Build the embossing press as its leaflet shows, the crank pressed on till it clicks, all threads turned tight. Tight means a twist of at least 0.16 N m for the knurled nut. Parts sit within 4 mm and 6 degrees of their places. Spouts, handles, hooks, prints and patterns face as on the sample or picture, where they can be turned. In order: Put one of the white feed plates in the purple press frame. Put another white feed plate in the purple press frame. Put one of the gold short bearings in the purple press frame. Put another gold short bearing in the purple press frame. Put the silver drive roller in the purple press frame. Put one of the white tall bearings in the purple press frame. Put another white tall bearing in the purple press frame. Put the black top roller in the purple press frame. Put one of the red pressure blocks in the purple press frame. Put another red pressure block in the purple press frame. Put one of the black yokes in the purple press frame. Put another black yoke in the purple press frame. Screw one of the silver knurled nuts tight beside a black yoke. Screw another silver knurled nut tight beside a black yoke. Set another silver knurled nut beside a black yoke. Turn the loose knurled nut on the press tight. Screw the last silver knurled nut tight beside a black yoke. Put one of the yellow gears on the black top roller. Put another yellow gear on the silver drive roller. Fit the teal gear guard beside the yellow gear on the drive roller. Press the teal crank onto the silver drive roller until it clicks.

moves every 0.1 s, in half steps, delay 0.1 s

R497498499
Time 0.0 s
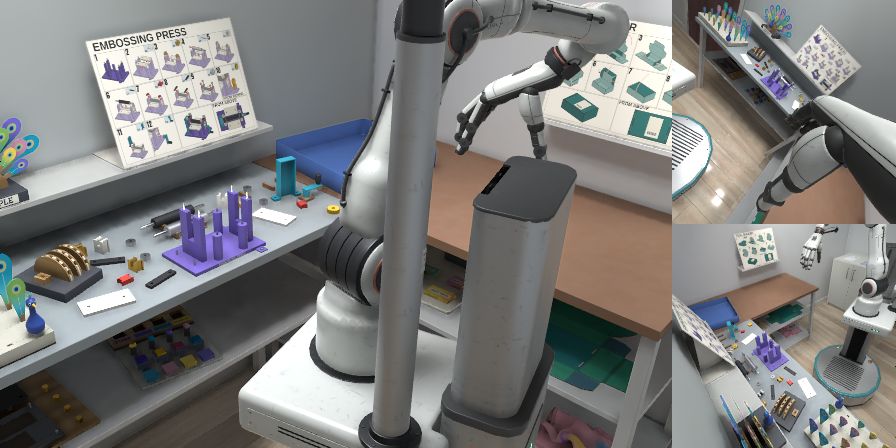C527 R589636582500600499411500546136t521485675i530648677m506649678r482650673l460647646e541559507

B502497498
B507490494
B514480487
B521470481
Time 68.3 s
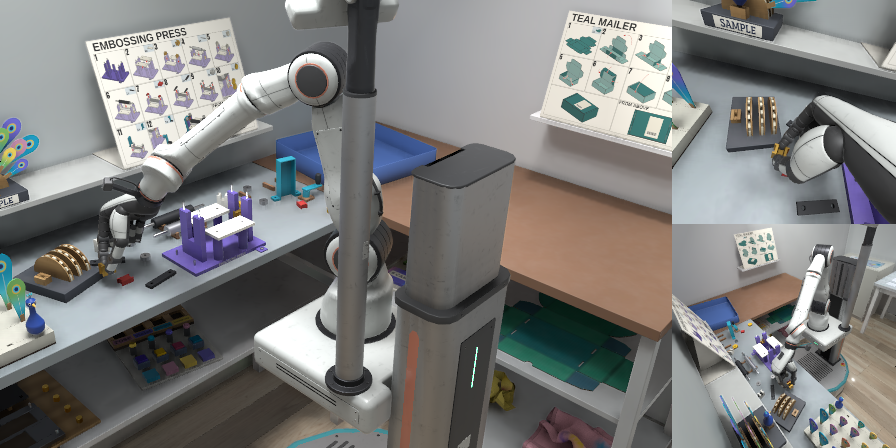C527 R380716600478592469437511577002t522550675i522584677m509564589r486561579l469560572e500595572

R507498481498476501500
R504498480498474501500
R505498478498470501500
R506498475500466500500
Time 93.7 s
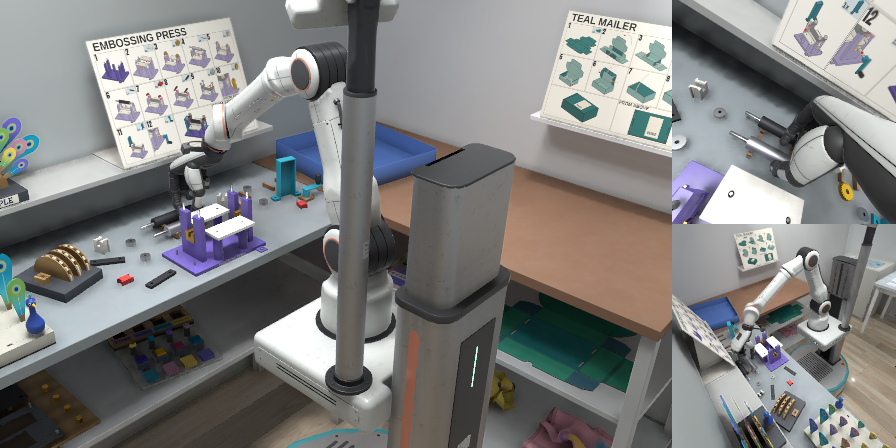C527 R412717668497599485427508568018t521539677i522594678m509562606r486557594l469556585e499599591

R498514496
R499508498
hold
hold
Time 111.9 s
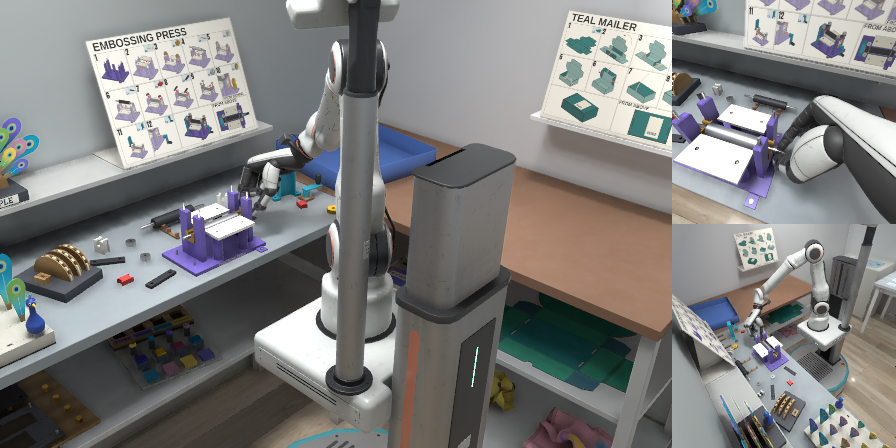C527 R453711662468588465427501568003t522550675i523583677m509564589r486561580l469559573e517594583

Rt499496501i499504501m500498511r500496506l501497507
R503496501i499503501m499500507r500498508l501499504
R503492503m499501505r500500506l501499503
R504486509498502495500t500499500i500501500m500500503r500500506l500500502
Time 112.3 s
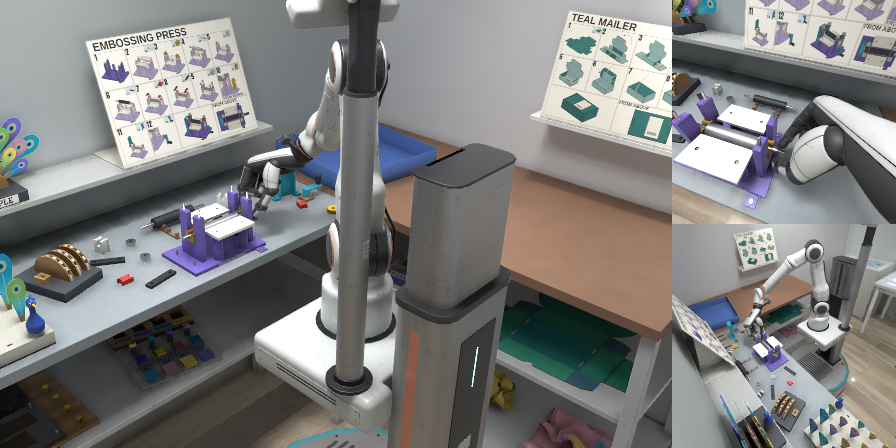C527 R454710662468588465427501568008t521546676i522588678m509563599r486557588l469557579e517594583

R501480517492504488500m500500503r500500503l500500502
R495476524486508480500t500495500i499504500m500500503r500500503l500500502
R486478528482512469500i499504500m500500503l501500502
R479480531478516462500l501500502
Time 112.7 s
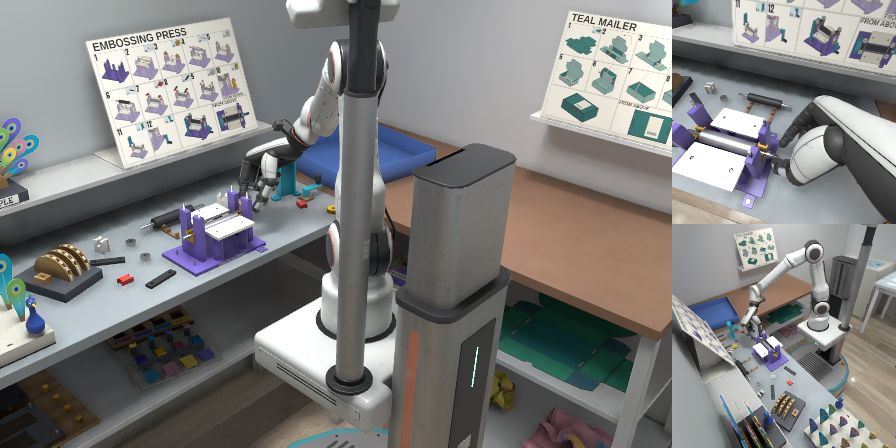C527 R454706666476588460431514571013t521542676i522591678m509563603r486557593l469556581e516594584

R476480535480518456500m500499501l500500502
R478482534487522456500l500500502
R476482535495526456500l500499502
R474486536505528458500l501499501
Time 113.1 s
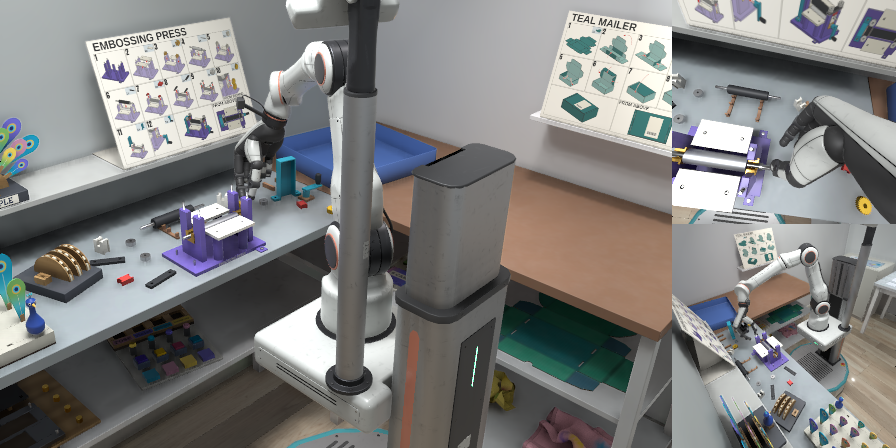C527 R450702673497587450452543577015t521541676i521592678m509562605r486557594l469556584e510597591

R474490536514528463500
R476494535523528468500
R474496536531528471500i500501500m499500500
R474498534538526476500
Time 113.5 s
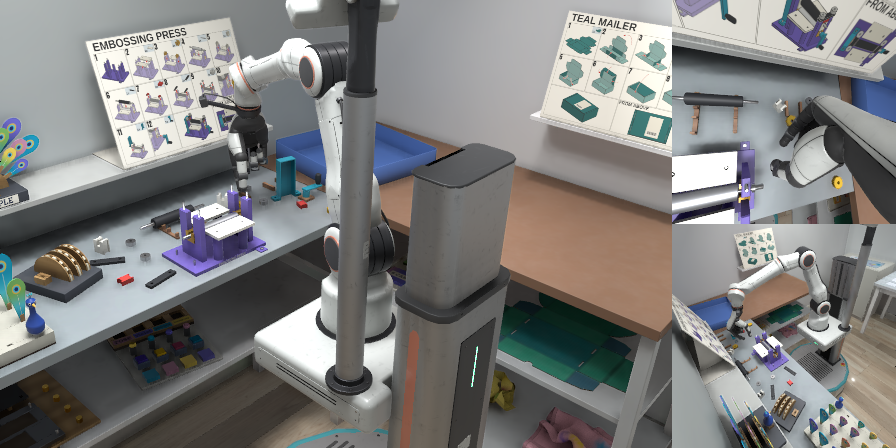C527 R446701682510591460482542589015t521541676i521592678m509562605r486557594l470555584e503599595

R475500533542522486500
R479504531543518494500
R483512530546514504500i501500500
R485518529547508512500m499500500
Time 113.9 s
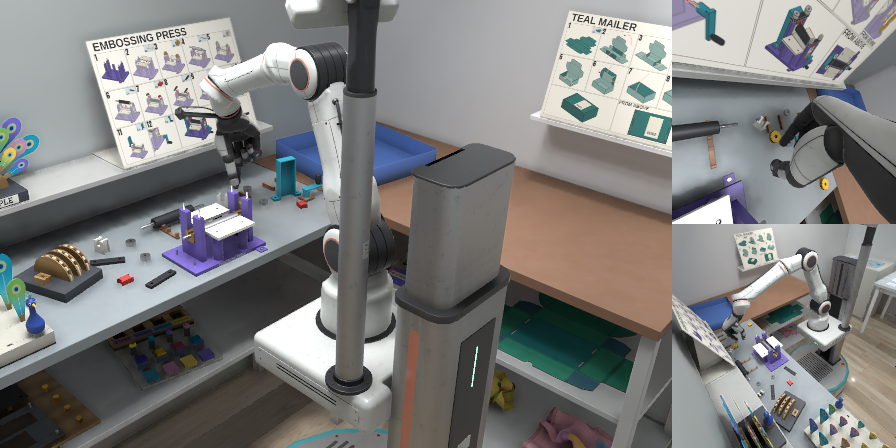C527 R441702691514598486500514599015t521541676i522592678m508562605r486557594l470555584e499599592

R488518523541502517500
R491520519533500520500
R493522519530498522500
R493526519527498521500
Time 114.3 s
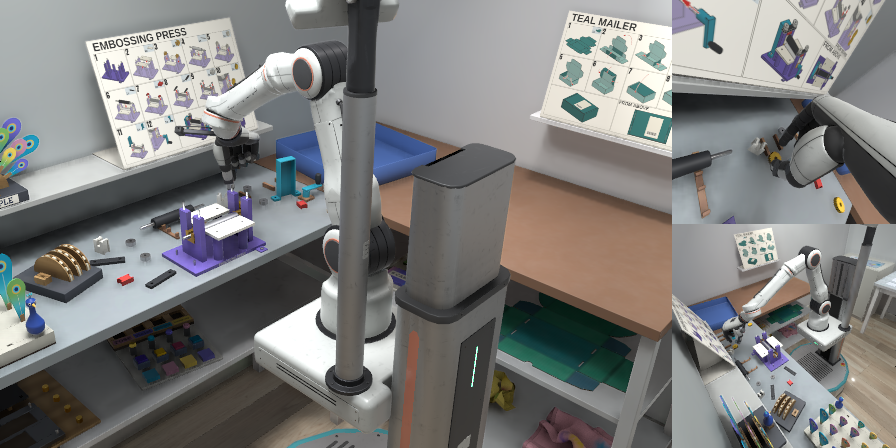C527 R437705699501599513503486599015t521540676i523592678m508562606r486557594l470555584e500598588

R491528515521496517500
R493524508511498510500m499500500
R498516501504500505500
hold
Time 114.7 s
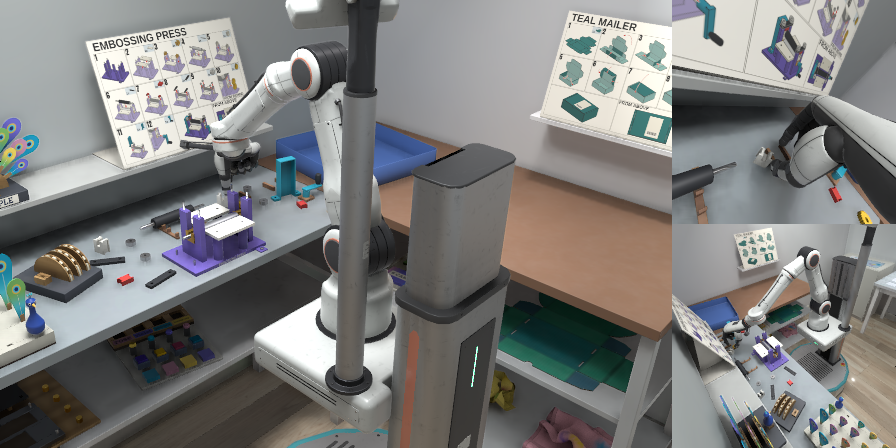C527 R434710702491596525503475597015t521540676i523592678m507562606r486557594l470555584e500598589

Ri500501500
R502498499i501501500
Rm499500500
R500502500i501501500
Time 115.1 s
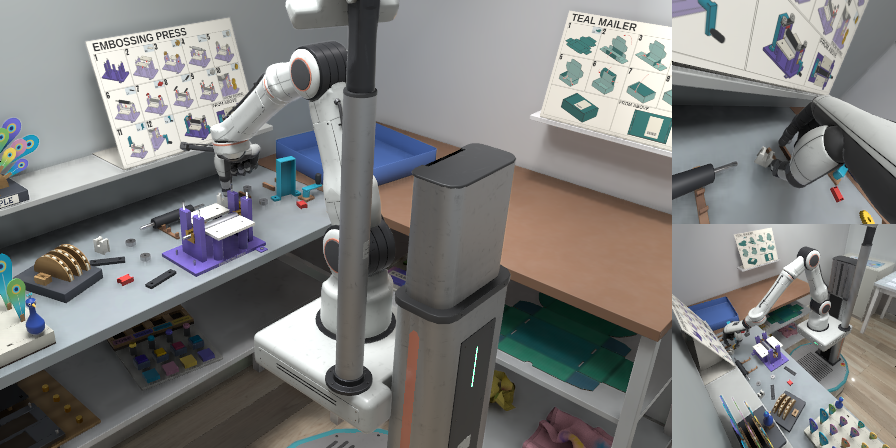C527 R434711702491596526503475597015t521540676i524592678m507562606r486557594l470555584e499598590

R496508502501500502500
R491516504m499499500
R486526508
R484530509
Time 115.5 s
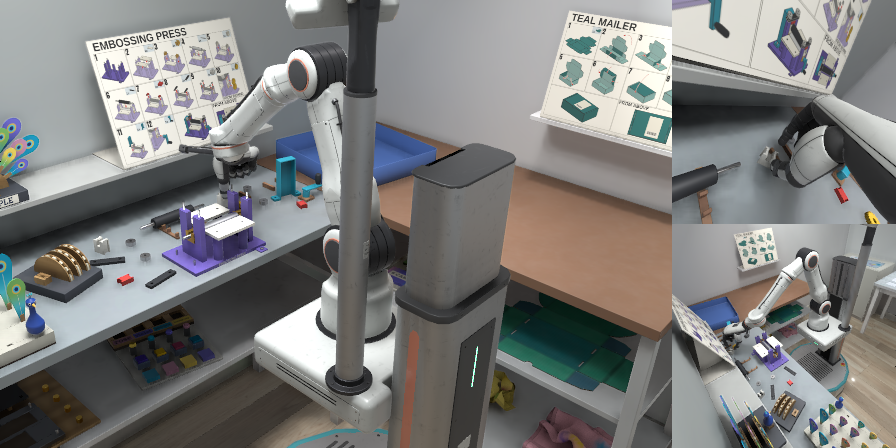C527 R432714703490596526503474597015t521540676i525592678m506562606r486557594l470555584e498599591

R488528508m499500499
R493520503
R498512501i501500500m499500500
R502504499m499500500
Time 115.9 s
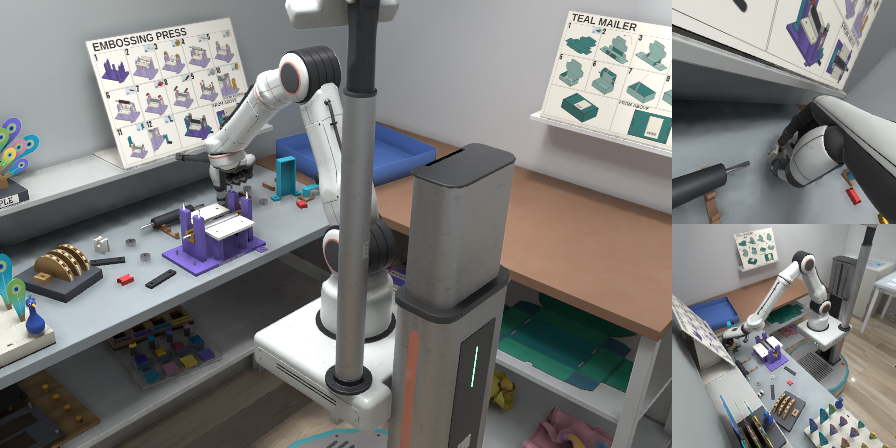C527 R430719705490596526503475597015t521540676i526592678m505562606r486557594l470555584e494602595

Rm498500500
hold
Ri500501500
Rt500503500m499500500
Rt500504500i501500500
Rm498500500
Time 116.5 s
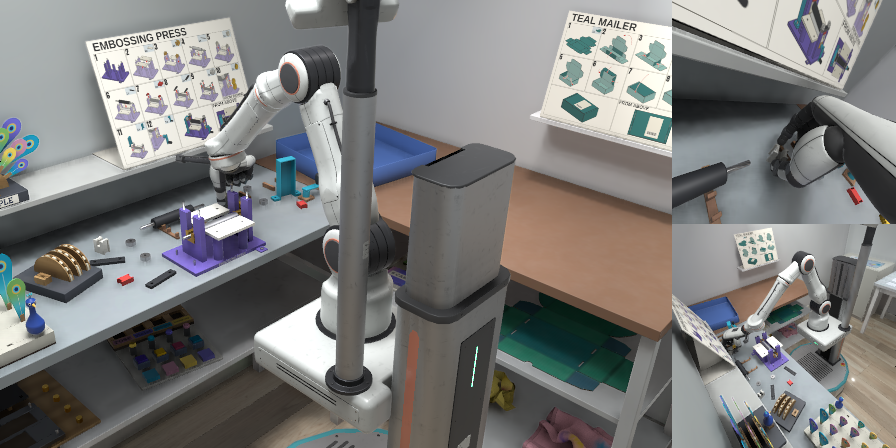C527 R430720705490596526503474597014t521541676i527592678m504562606r486557594l470555584e494602596

Rt500503500i501495500
Ri501501500m498500499r500500499
Rt500499500i500505500m498500500r499500500
Rt500501500i500501500r499500500
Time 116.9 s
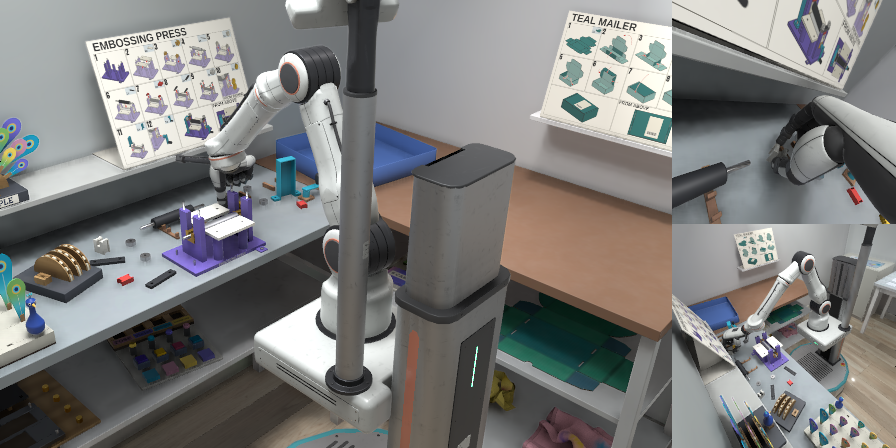C527 R430720705490596526503474597009t521545676i530590678m502562605r486557594l470555584e494602596

Ri500496500r500500501
Rr501500500
Rt500503499i499502499
Rt500499501i498505500
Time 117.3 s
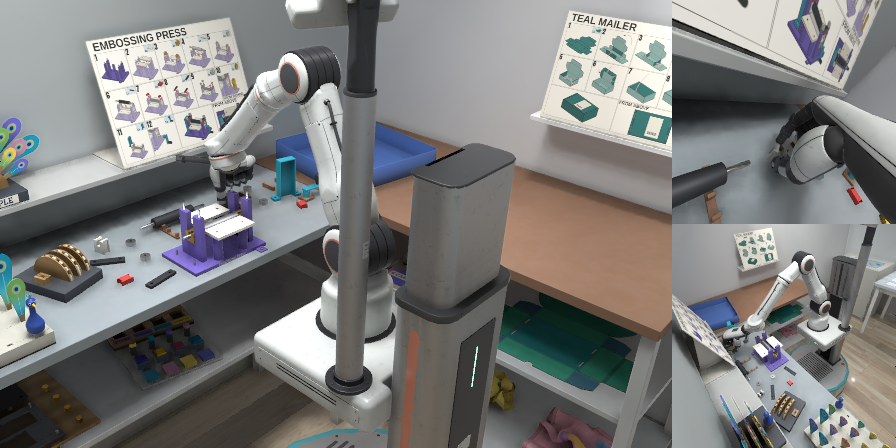C527 R430720705490596526503474597009t521546676i531591678m501561605r486557594l470555584e494602596

Rt500499501i499499500r499500500
Ri499495500
hold
Rt500502499i499499499
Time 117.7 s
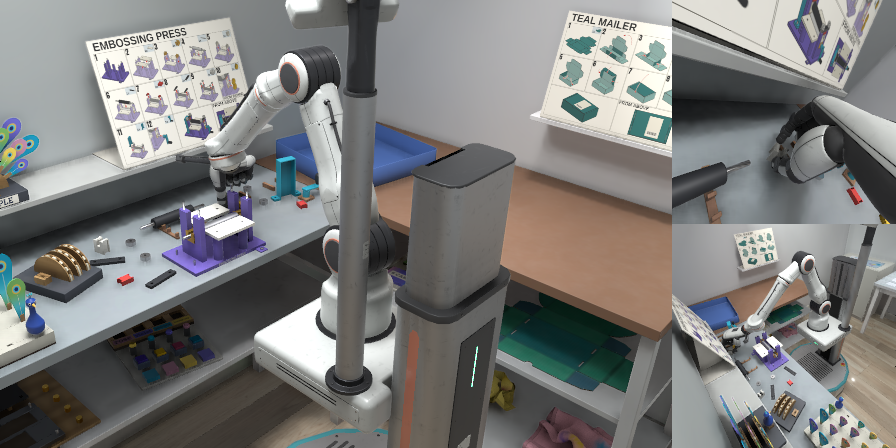C527 R430720705490596526503474597010t521546677i531593678m501561605r485557594l470555584e494602596

Rt501508497i500498498m500501499r500500498l501500498
Rt501514496i500492497m500500496r500500496l501500496
Rt501515496i501489497m500499495r500500496l501501496
Rt501512497i499490498m502499495r500500496l501501496
Ri497490497m503499495r500501496l501501496
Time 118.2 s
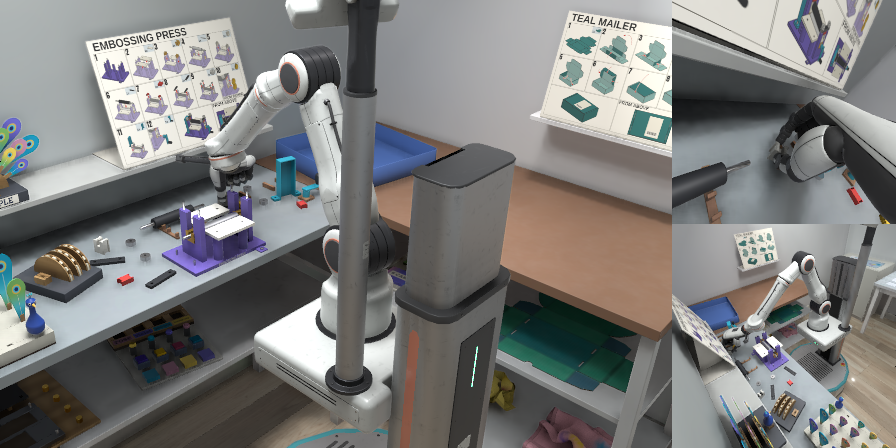C527 R430720705490596526503474597000t521554675i532590677m501561601r485557590l470556581e494602596

Ri496490497m503500495r500501496
Ri496490497m503500495r500501496l500501497
R502500499t503510497i497490497m502500496r500501496l500501497
Ri498490497m502501496r500501496l500501497
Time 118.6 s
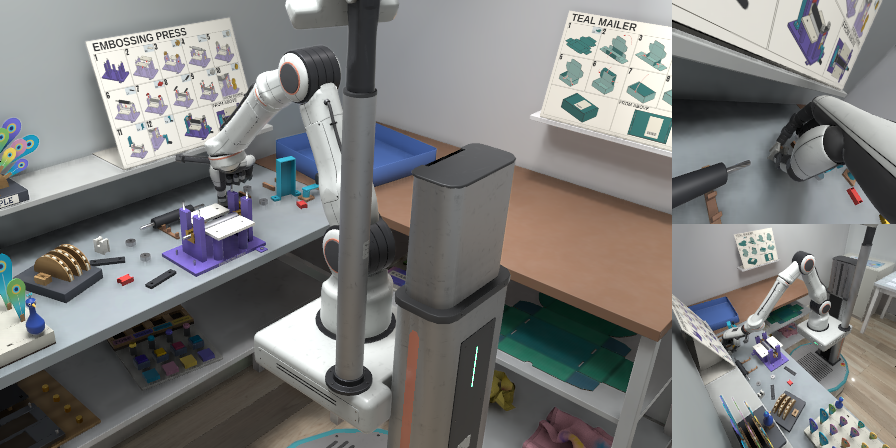C527 R430720705490596526503474597000t521554675i528590677m505560595r485557585l470557577e494602595

Rt503511497i499489497r500501497l500501497
Ri499489497m501502498r500502497l500501498
Rt502511496m501502498
Rm501502498r500502499
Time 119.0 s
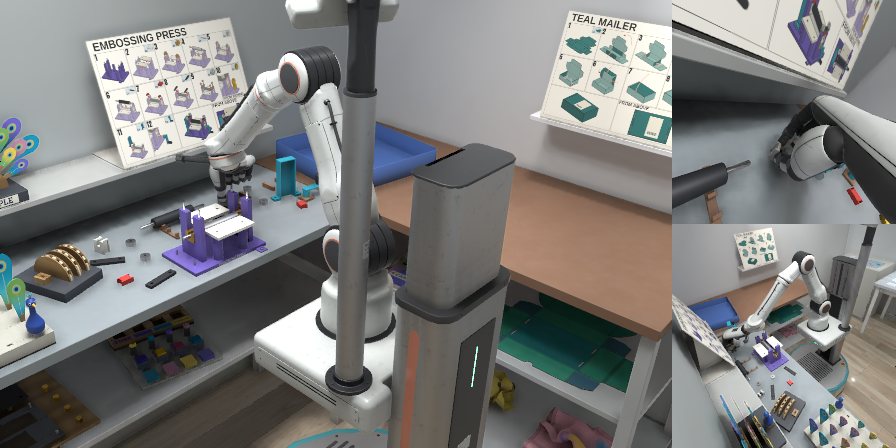C527 R430720705490596526503474597001t521554675i526590677m507562591r486559581l469559573e494602596

R505496498i500488497r500502499
R508490494i501488497
R517480488t501512497i500488497m501500500
R525472482
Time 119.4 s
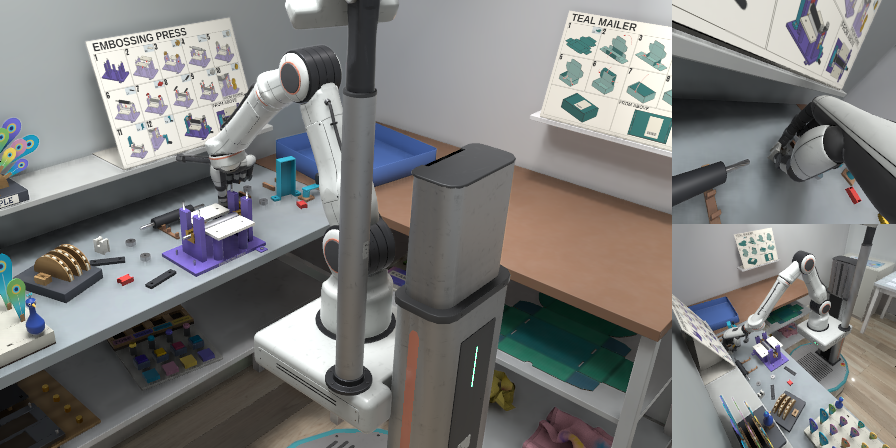C527 R430719704490596526503474597002t521554675i525590677m508564589r486561579l469559572e494601595

R535472475
R539478469
R540480467t501514495i501487496
R538480463
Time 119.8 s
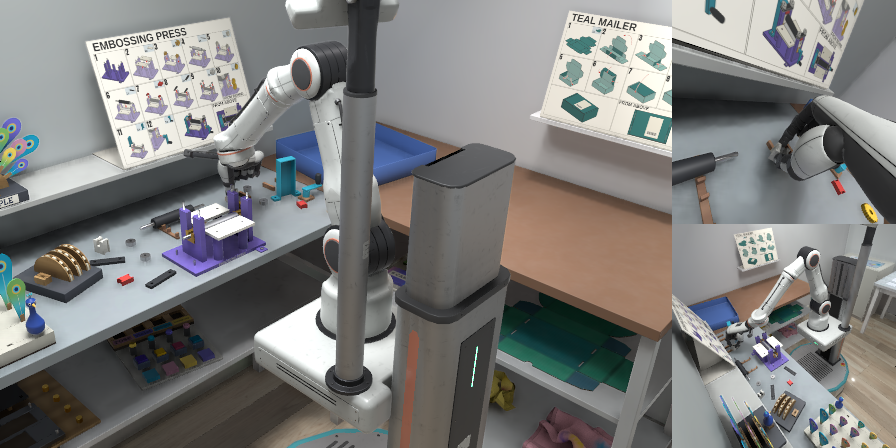C527 R437714699490596526503474597001t519554676i524589677m509564589r486561579l469559572e501598588

R539472460500504500500
R536458458500512500500
R531440453499522498500
R529426447497530499500
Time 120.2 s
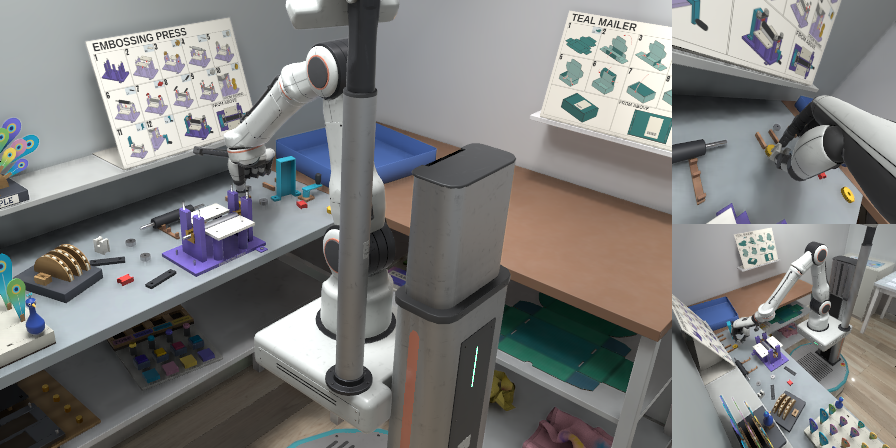C527 R445708691490596527507473596001t518554675i523589677m509564589r486561579l469559572e509594578

R527416444497534499500t501513496
R525412443497536499500
R524416441497536497500
R521426435495536498500
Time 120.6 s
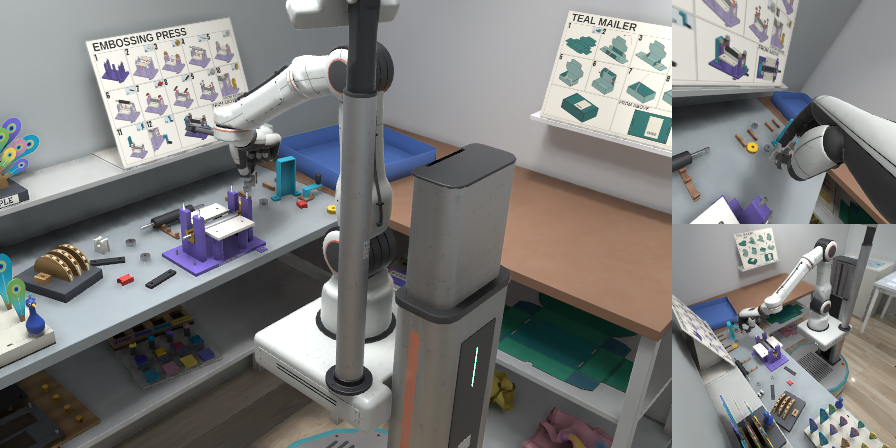C527 R451690680496595530530473591001t517554675i523589677m509564589r486561579l469559572e518592567

R515450427496536500500
R506474421497536499500
R484502426497534497500
R468522440497532497500
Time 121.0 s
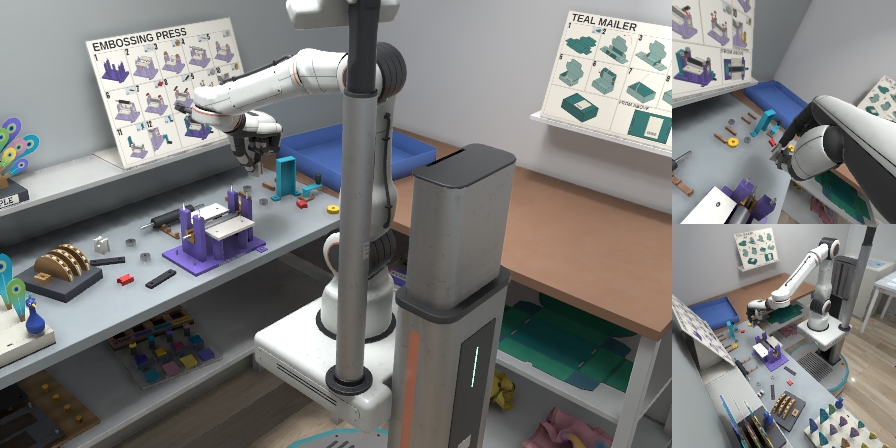C527 R455679665504596529553473581001t516554675i523589677m509564589r486561579l469559572e522592564

R464534464497524497500
R468536484496516500500
R481530493496508500500
R495516498t501513496
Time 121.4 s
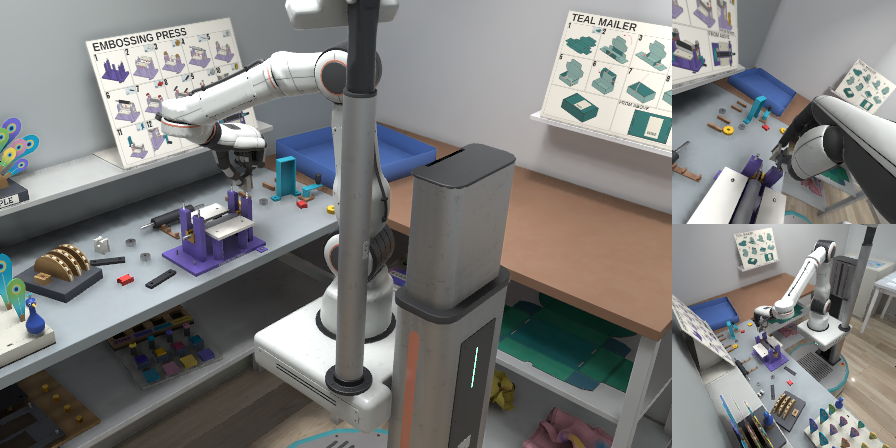C527 R449685656510596527567473570001t516554675i523589677m509564589r486561579l469559572e511593570

hold
Rt501512496
Rt503507498i501494499
Rt504504499i500498499
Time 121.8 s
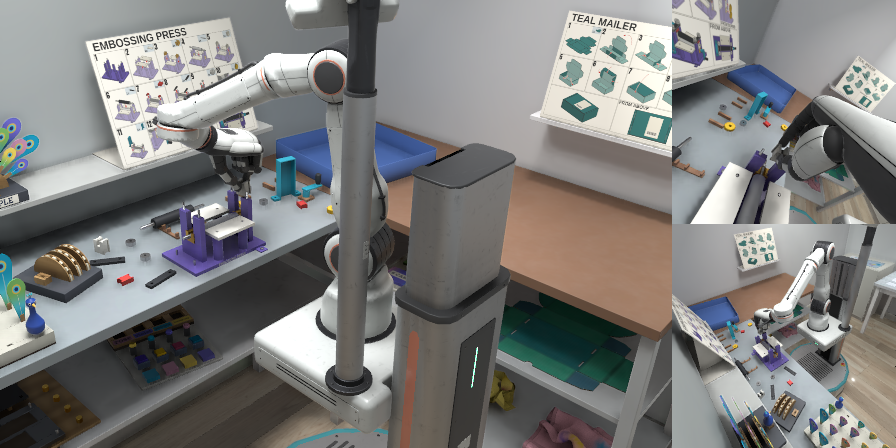C527 R448687655510596526567474569001t515554675i523589677m509564589r486561579l469559572e509593571

hold
hold
hold
R501498502
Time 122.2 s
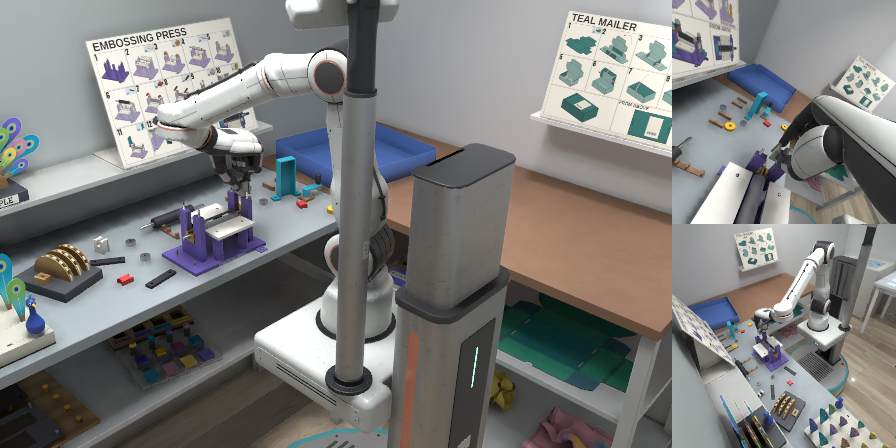C527 R448687655510596526567474570002t517554675i523591677m509564589r486561579l469559572e509593571

Ri500495500
Rt501505498i500494499
hold
Rt501507498i501493498
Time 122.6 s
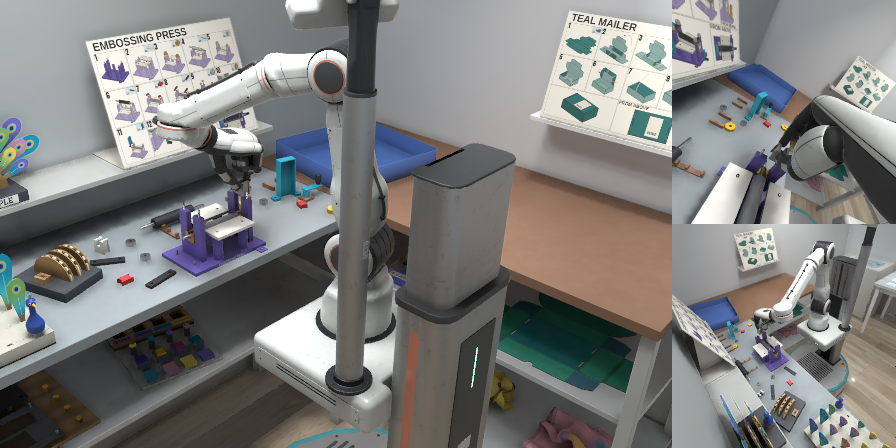C527 R448687656510596526567474570002t517553675i522590677m509564589r486561579l469559572e509593571

R498500501496502502500
R495502502490504502500t501508498
R494502505486504502500i501493498
R497502503489502500500t501508498i501492498
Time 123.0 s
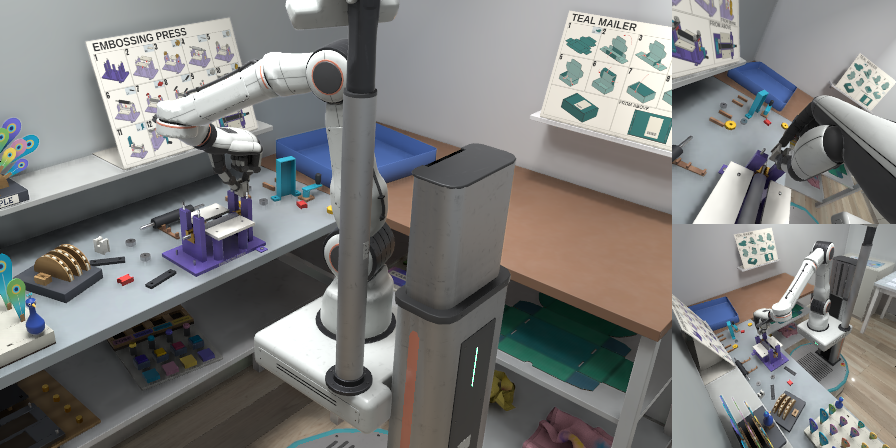C527 R448687656510597523568477569002t517553675i523590677m509564589r486561579l469559572e508593572

R501502502
R502506499t501509498
R502510499
R502512499i501490497
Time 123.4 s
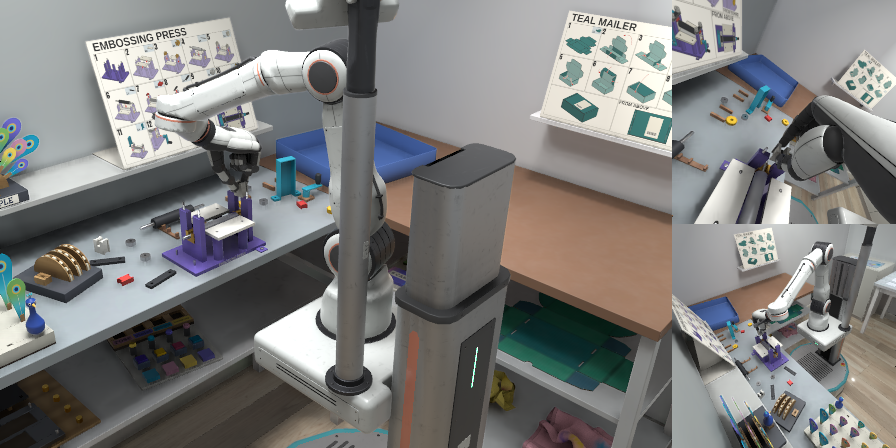C527 R447688656510598518569480570001t516554675i523590677m509564589r486561579l469559572e506594573

R502514499t502506498i501492498
R504516498t501507498i501490498
R504496498t502510497i502487497
Rt501509497
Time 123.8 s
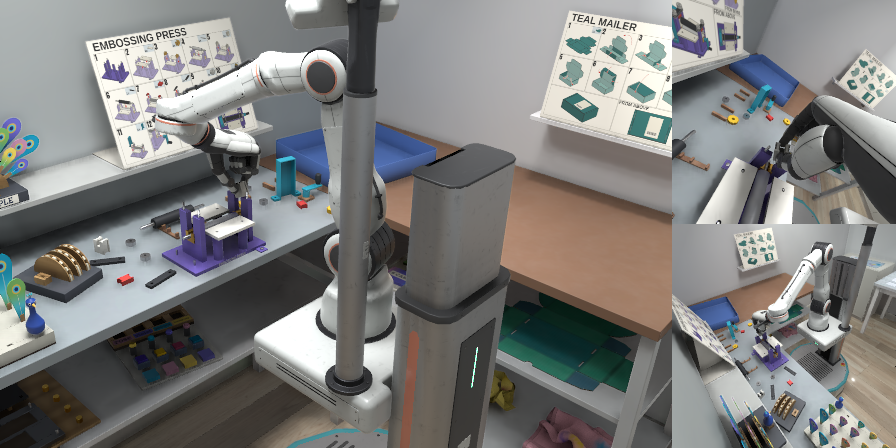C527 R446690656509598518569480570000t518556675i523590677m509564589r486561579l469559572e506594573

hold
Rt501511496i501489496
hold
hold
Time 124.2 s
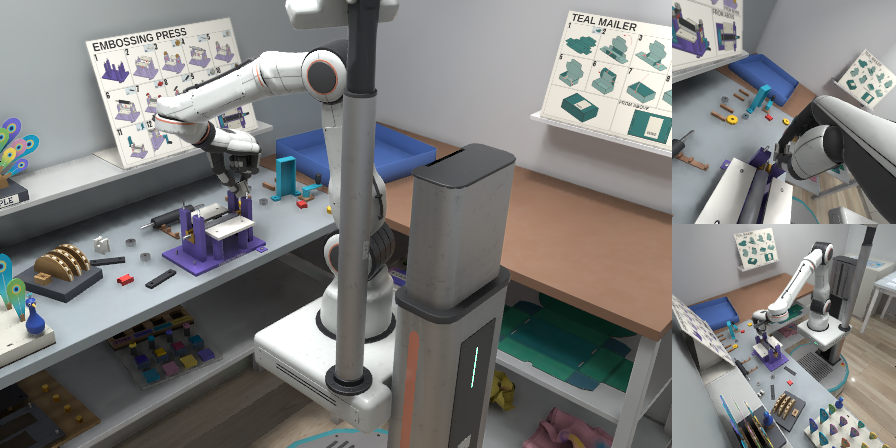C527 R447689656510598518569480570000t516555675i524588677m509564589r486561579l469559572e506594573

R502496499t503506498i500496499
Rt503503499i499498500
R502494499
R502494499i500497499
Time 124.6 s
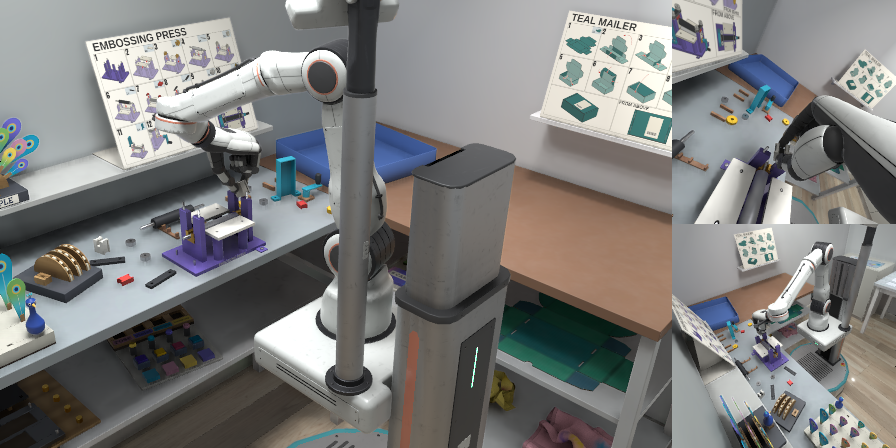C527 R447689656510598518569480570001t517554675i523589677m509564589r486561579l469559572e506594573

hold
hold
hold
R502498499502500505500
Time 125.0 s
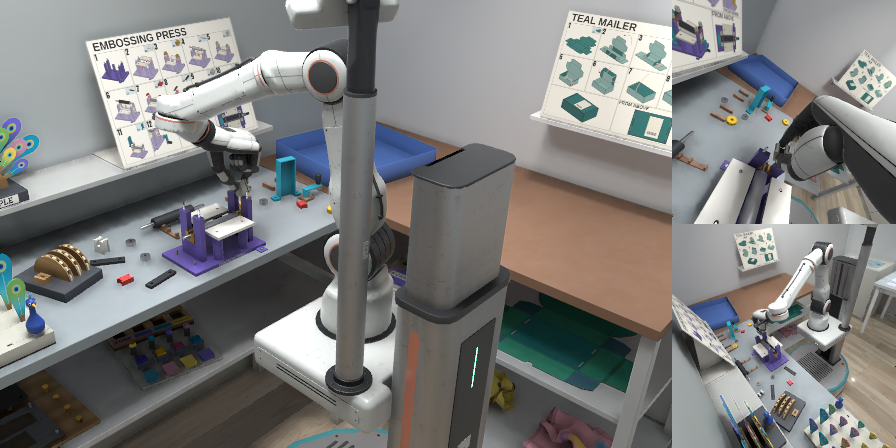C527 R447688656510598518569480570001t517554675i522589677m509564589r486561579l469559572e506594572

R506498495518504525500
R513498490533506544500
R514498487540506554500t501506499i501495499
R510500489531504543500t501507498i501493498
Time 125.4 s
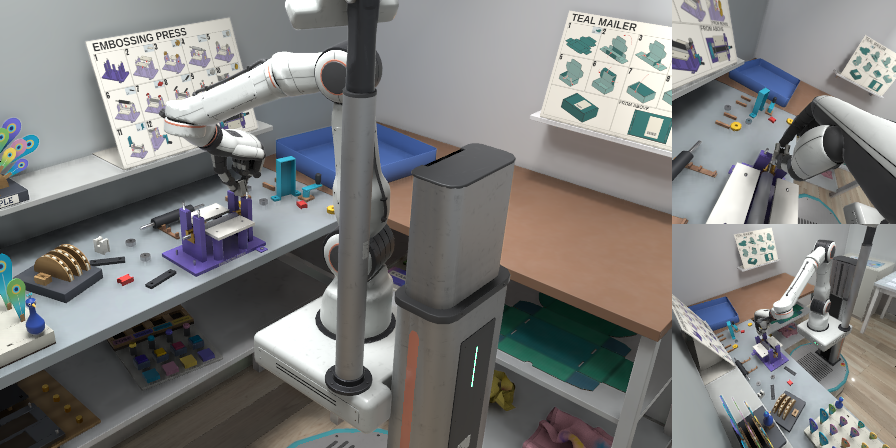C527 R447688656494595530574484566001t517554675i522589677m509564589r486561579l469559572e515593568

Rt502509497i502491497
R500504500502502504500t502510497i501489497
R501508502t502509498i501492498
R503510501t502504499i500498499
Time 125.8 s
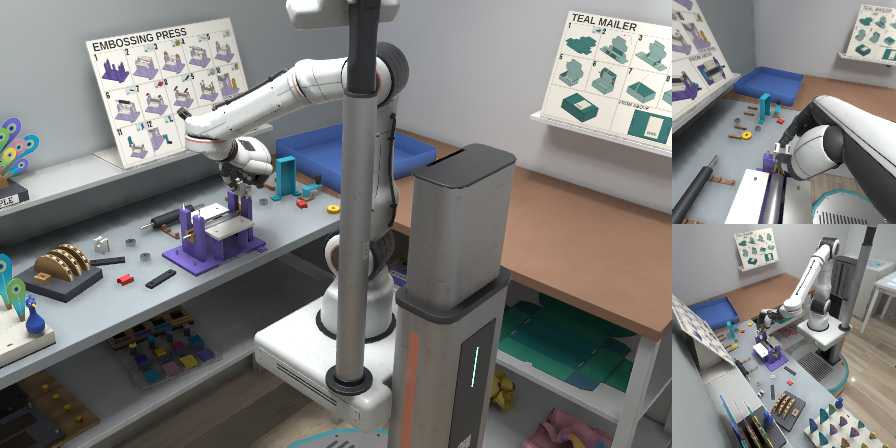C527 R447688655476587543577490563000t517555675i523588677m509564589r486561579l469559572e523592564

R503510501
R500514500i500496499
R501514502t501506498i500493499
R501510502t501503499i500496499
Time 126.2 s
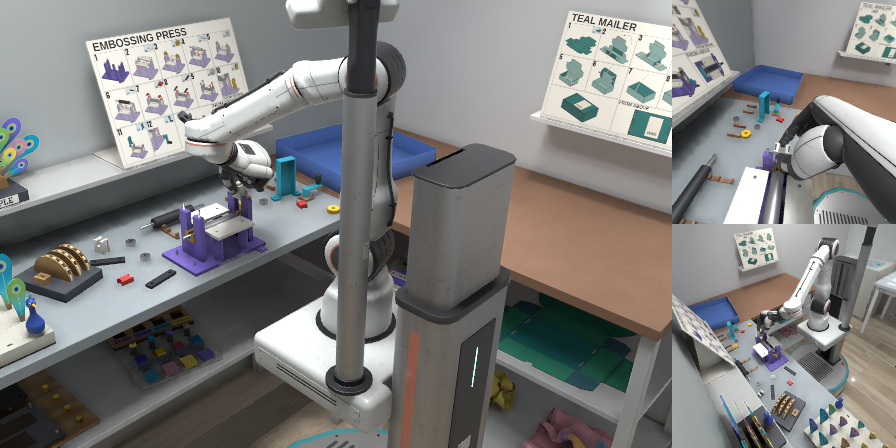C527 R447690655477587543578490562001t518555675i523590677m509564589r486561579l469559572e522592564

R503510501
R502510499
R500510500t501504499
R501510502
